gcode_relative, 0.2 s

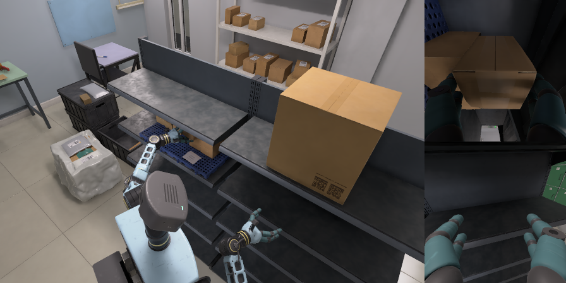R 506 -45 157, 98 5 -22, 5 -100 -4, 104, tips 18 -60 131, 19 60 132, -19 60 132, -19 -60 131. L 539 657 186, 100 -7 0, 0 0 100, 112, tips 18 66 131, 19 -66 131, -19 -66 131, -19 65 132. Base. Camera -55 -422 1161, 44 62 -65, 82 -57 1

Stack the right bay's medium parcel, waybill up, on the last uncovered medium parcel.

T1 G91 G1 X0.0 Y0.0 Z0.0 A0.0 B0.0 C0.0 S104.3
T2 G91 G1 X-20.5 Y-5.9 Z0.2
